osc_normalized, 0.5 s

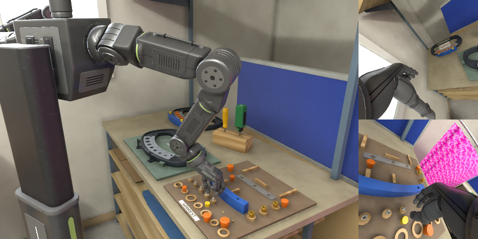R 201 -456 68, 1 0 -100, 26 -97 0, 16, tips 13 25 105, 20 54 105, 6 53 105, -8 34 55, -18 33 50. L 382 400 489, 0 0 -100, -100 0 0, 81, tips 13 10 103, 18 -89 104, 3 -90 105, -11 -90 102, -24 -88 86. Base. Camera -530 -805 609, 79 52 -33, 54 -84 -2

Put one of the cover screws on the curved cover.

[0.073, 0.025, -0.159, 0.011, 0.009, 0.000, 0.60, 0.000, 0.000, 0.000, 0.000, 0.000, 0.000, 0.000, 0.000, 0.000, 0.000, 0.000, 0.000, 0.000, 0.000, 0.000, 0.000, 0.000, 0.000, 0.000, 0.000, 0.000, -1.00, 0.000, 0.000, 0.000, 0.000, 0.000, 0.000, 0.000, 0.000, 0.000, 0.000, 0.000, 0.000, 0.000, 0.000, 0.000, 0.000, 0.000, 0.000]
